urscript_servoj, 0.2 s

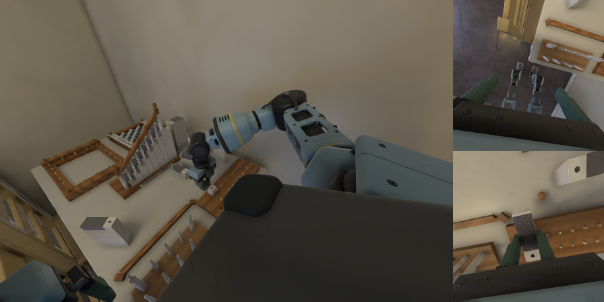R joints 119 64 -118 106 86 -67 41, 458 -377 91, 1 -1 -100, 1 -100 1, 30. L joints 114 20 -72 125 -79 104 -72, 320 47 302, -1 0 -100, 2 -100 0, 110. Torso joints 433. Base. Head -57 38. Camera 147 -72 606, 43 -66 -62, -84 -55 0
servoj([2.0853, 1.1230, -2.0605, 1.8426, 1.4938, -1.1743, 0.7188]) # right
rq_move(186) # right
servoj([1.9911, 0.3472, -1.2589, 2.1869, -1.3742, 1.8226, -1.2556]) # left
rq_move(0) # left
set_torso([0.433])
set_base([0.000, 0.000, 0.0000])
set_head([-0.9912, 0.6640])

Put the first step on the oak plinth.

servoj([2.0944, 1.2308, -2.0766, 1.9680, 1.4468, -1.1946, 0.7529]) # right
rq_move(255) # right
servoj([1.9887, 0.3480, -1.2617, 2.1857, -1.3781, 1.8210, -1.2589]) # left
set_torso([0.434])
set_base([0.000, 0.000, -0.0001])
